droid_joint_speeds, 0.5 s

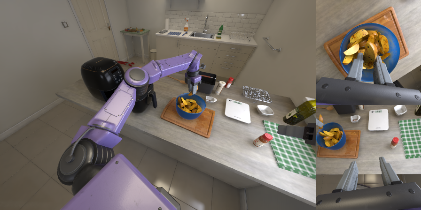R joints 106 63 109 125 58 99 12, 481 -168 370, 60 24 -76, 37 -93 0, 50. L joints 106 23 67 46 91 95 -38, 688 212 209, 11 -18 -98, -48 -87 10, 26. Torso joints 827. Base. Head 38 46. Camera 114 49 644, 54 43 -72, 62 -78 0

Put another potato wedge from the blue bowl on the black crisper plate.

[0.00, 0.01, 0.00, 0.00, 0.00, 0.00, 0.00, 0.47, 0.35, 0.48, -0.16, 1.02, -0.45, -0.30, 1.16, 0.74, 0.000, 0.000, 0.000, 0.000, 0.00, 0.00]
